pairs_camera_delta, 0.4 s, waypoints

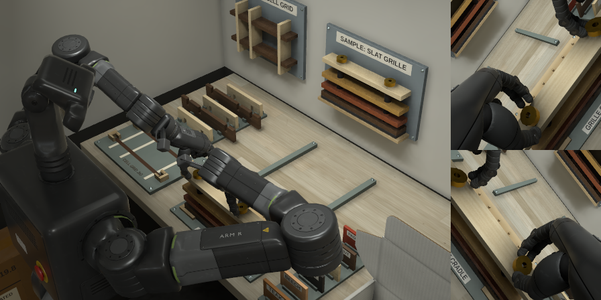R 35 132 1540, 5 79 61, 48 -56 68, 21, tips 16 29 124, 23 64 125, 6 65 126, -10 43 56, -22 42 51. L -68 56 1649, 6 79 61, -96 21 -17, 36, tips 15 -21 124, 23 -72 125, 6 -72 125, -10 -41 66, -22 -39 59. Base. Camera 2040, -6 -79 -61

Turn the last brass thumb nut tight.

R: position x=+3 y=+0 z=-1 rotation rx=-0.7 ry=-1.0 rz=-1.6 grip=+4 thumb thumb_x=+0 thumb_y=-1 thumb_z=+0 index index_x=+0 index_y=+2 index_z=+0 middle middle_x=+0 middle_y=+2 middle_z=+0 ring ring_x=+0 ring_y=-1 ring_z=+0 little little_x=+0 little_y=-1 little_z=+0 | L: position x=+0 y=+0 z=+1 rotation rx=+0.0 ry=+1.2 rz=+1.4 grip=-14 thumb thumb_x=+0 thumb_y=-8 thumb_z=+0 index index_x=+0 index_y=+7 index_z=+0 middle middle_x=+0 middle_y=+9 middle_z=+0 ring ring_x=+0 ring_y=+0 ring_z=+0 little little_x=+0 little_y=+0 little_z=-1 | base forward=+0 left=+0 turn_left=+0.0
